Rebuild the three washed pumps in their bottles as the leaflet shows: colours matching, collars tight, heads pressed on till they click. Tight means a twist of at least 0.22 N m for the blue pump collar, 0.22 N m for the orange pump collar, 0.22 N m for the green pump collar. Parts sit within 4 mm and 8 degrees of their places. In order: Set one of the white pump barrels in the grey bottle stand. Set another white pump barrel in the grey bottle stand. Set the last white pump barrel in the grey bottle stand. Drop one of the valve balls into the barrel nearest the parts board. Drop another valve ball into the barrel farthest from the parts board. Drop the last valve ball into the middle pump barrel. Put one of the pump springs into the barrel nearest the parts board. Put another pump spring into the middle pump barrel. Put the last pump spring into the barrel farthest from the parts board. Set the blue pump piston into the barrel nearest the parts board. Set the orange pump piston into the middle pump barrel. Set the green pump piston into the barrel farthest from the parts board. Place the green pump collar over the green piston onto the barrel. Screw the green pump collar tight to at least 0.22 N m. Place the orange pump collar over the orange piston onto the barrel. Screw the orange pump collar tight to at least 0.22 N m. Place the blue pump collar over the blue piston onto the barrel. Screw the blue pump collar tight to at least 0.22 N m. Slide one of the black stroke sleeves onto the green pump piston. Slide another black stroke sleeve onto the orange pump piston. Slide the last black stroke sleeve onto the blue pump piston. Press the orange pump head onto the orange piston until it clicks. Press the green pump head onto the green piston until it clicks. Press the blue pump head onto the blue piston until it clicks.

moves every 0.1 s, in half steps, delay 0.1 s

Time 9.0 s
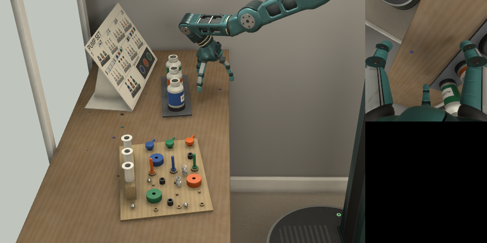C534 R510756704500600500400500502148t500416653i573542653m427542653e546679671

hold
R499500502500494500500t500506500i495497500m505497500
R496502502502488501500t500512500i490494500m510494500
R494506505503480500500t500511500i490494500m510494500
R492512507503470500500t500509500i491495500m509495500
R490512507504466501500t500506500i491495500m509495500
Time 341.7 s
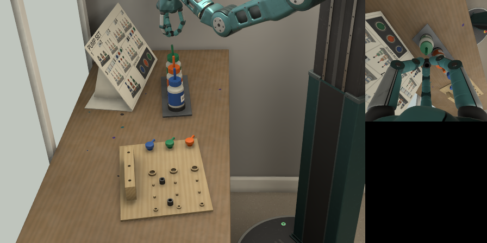C534 R475715722500600500536500407012t500487652i514508652m488507652e524678660

R497540500
R500534500
R500524500
R500512500500500500500
hold
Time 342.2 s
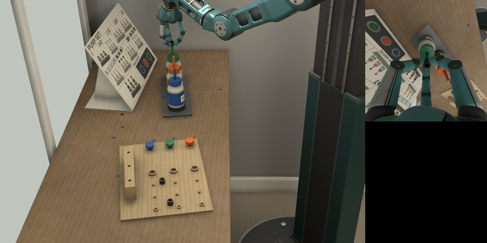C534 R474724722500600500536500407012t500487652i514508652m488507652e525680659

R500500500
hold
R500502500
R501520498
R501538498
R501540498
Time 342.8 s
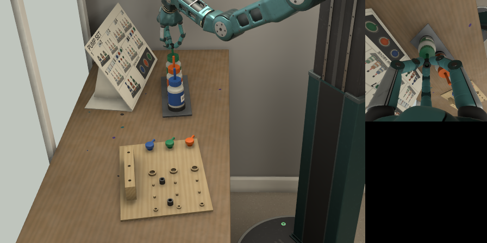C534 R474728722500600500536500407012t500487652i514508652m488507652e525681659

R500534500
R500522500
R500512500
R501506498
hold
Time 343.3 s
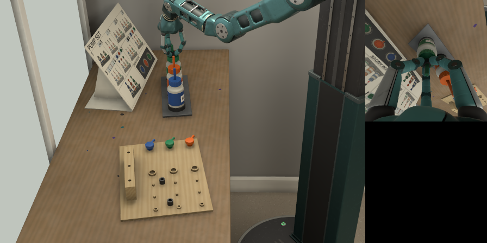C534 R474734722500600500536500407012t500487652i514508652m488507652e526682658

R500500500
hold
Rt500506497i492495496m508496496
Rt500502499i497498499m503499499
Rt500499500i501500500m499500500
Rt500499500i501501500m499501500
Rt500498500i502501500m498501500
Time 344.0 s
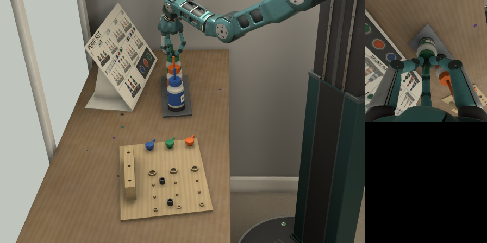C534 R474734722500600500536500407015t500485652i515509652m487507652e526682658

Rt500498500m498501500
Rt500495500i504502500m495503500
Rt500495500m495503500
hold
Rt500498500i502501500
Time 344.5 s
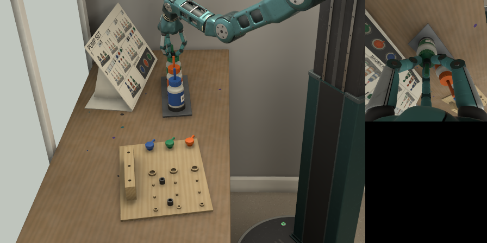C534 R474735722500600500536500407026t500479652i519511652m482510652e526682658

hold
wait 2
R500474500
R500448497i499499500
R496430485500498500500t500502499i496498498m504498498
R495428466500496500500t500500501i499499500m500500501
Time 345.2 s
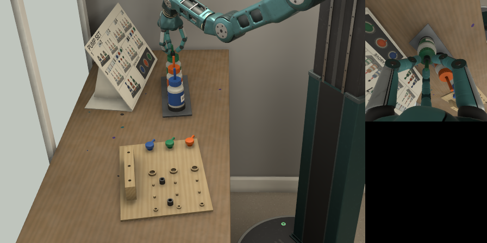C534 R474727722500600500536500407027t500479652i520511652m481511652e526682658

R490448436500492500500t500502500i497498499m503498499
R486472408498490499500t500505499i494497498m506497498
R484488394498488499500t500499500i501500501m499501500
R485496392498488499500
R488504392498488499500
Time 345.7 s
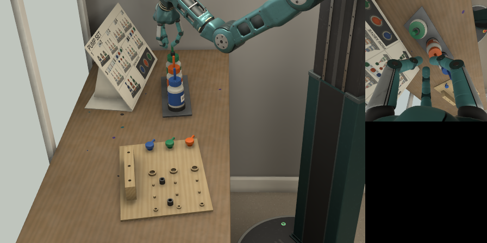C534 R471717700500600501544501410020t500481652i516509651m485509651e525691646

R489506394498488499500
R489510394498488499500
R490512393498486499500
R491516394498486499500
R493520395498488499500
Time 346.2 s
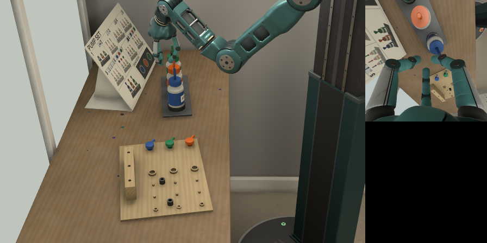C534 R468719671500600500555500416026t500479652i518511653m482510652e527700630

R495522396498488499500
R495522396500488500500
R495524396500488500500
R497526396498488499500
R497528396498488499500
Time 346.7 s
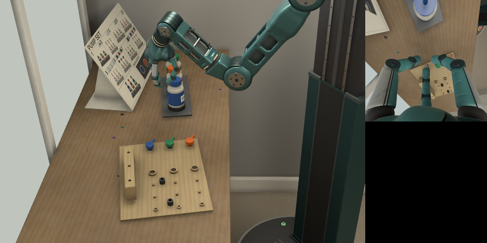C534 R467725645500600501563500422026t500479652i518511653m482510652e530705618

R496530398500488500500
R498532399500488500500
R499532397497488500500
R499532397497488500500
R498530399500488500500
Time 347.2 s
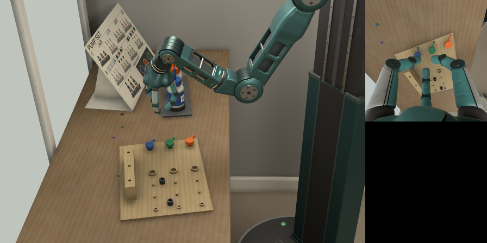C534 R466734613501600500572500431026t500479652i518511653m482510652e536709604

R498532399500490500500
R499534400497490500500
R499534400497488500500
R499534400500488500500
R498538402500488500500
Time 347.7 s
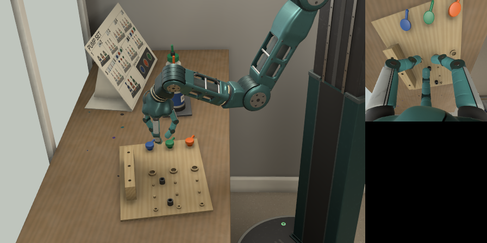C534 R466743585501600500579500439026t500479652i518511653m482510652e537709594

R498542409499490502500
R499538434499492502500
R502532464
R499520484497498500500
R499510494
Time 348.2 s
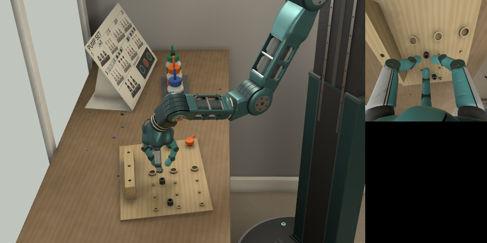C534 R466753567500600501583500445026t500479652i518511653m482510652e537707588

hold
R501502498
hold
hold
hold
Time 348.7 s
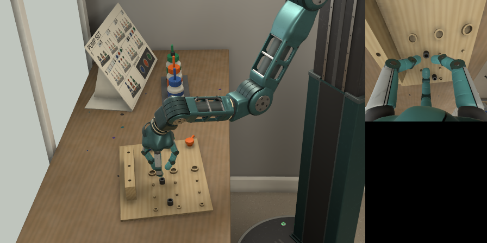C534 R466754567500600500584500445026t500479652i518511653m482510652e538707588

R500514500
R502530501
R503538500
R501536498
R500530500
